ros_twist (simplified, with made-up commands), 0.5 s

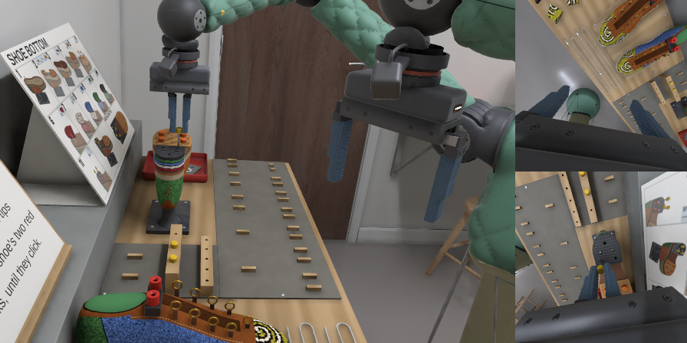R 651 -613 226, 0 0 -100, 76 -66 0, 13. L 769 -115 318, 0 0 -100, 0 -100 0, 110. Camera 1215 81 524, -70 -59 -40, -67 73 10

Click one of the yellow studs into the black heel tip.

right_twist: {linear: {x: 0.000, y: -0.001, z: -0.069}, angular: {x: 0.00, y: 0.00, z: 0.00}}
right_gripper: {position: 0.000}
left_twist: {linear: {x: 0.000, y: 0.000, z: 0.000}, angular: {x: 0.00, y: 0.00, z: 0.00}}
left_gripper: {position: 0.110}
